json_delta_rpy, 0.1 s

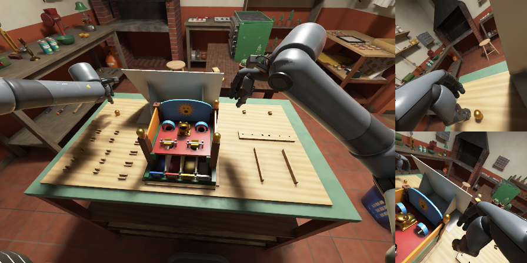R 565 -106 256, -3 22 -97, 98 20 2, 30, tips 17 23 123, 26 70 125, 6 70 125, -13 40 66. L 746 465 126, 15 5 -99, -88 -44 -16, 36, tips 17 -21 124, 26 -73 125, 6 -73 125, -13 -40 67. Base. Head 3 46. Camera 131 3 541, 70 4 -72, 5 -100 0

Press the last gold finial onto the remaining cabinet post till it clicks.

{"right": {"position": {"x": -13.3, "y": -19.9, "z": -0.5}, "rotation": {"roll": 2.6, "pitch": 1.2, "yaw": 4.3}}, "left": {"position": {"x": 0.5, "y": 1.1, "z": -15.4}, "rotation": {"roll": 0.0, "pitch": -0.1, "yaw": 0.3}}}
